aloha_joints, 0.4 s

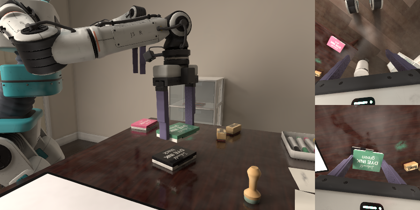R joints 40 63 -25 81 64 -102 64, 460 -527 76, 2 -4 -100, 88 47 0, 98. L joints 100 5 -87 72 -81 97 -112, 484 -20 213, 0 0 -100, 0 100 0, 128. Torso joints 300. Camera 235 -1011 242, 32 93 -19, 95 -33 0
[1.750, 0.090, -1.512, 1.265, -1.421, 1.694, -1.952, 1.00, 0.697, 1.099, -0.440, 1.413, 1.115, -1.782, 1.120, 0.76, 0.300]

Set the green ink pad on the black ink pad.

[1.750, 0.090, -1.513, 1.265, -1.421, 1.693, -1.951, 1.00, 0.583, 1.160, -0.406, 1.427, 1.154, -1.702, 1.102, 0.70, 0.300]
